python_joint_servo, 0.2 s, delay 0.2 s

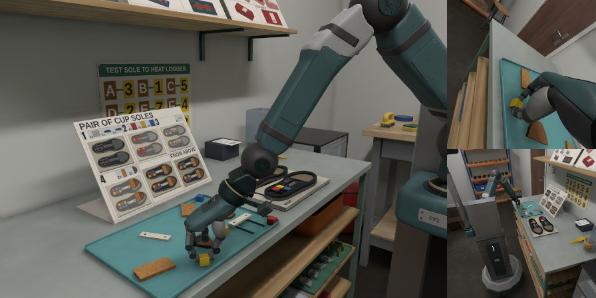R joints 46 35 115 -8 -9, 444 -390 24, -5 -7 -100, 77 -64 1, 7, tips 14 33 124, 16 64 125, 7 45 63. Torso joints 630. Base. Camera 889 52 422, -73 -64 -25, -66 75 0
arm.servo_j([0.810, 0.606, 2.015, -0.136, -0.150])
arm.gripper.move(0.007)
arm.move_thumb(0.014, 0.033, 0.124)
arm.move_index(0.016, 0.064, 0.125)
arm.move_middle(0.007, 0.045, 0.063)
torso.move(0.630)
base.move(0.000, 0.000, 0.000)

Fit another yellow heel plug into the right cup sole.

arm.servo_j([0.817, 0.607, 2.012, -0.122, -0.075])
arm.gripper.move(0.010)
arm.move_thumb(0.014, 0.030, 0.124)
arm.move_index(0.016, 0.067, 0.125)
arm.move_middle(0.007, 0.045, 0.064)
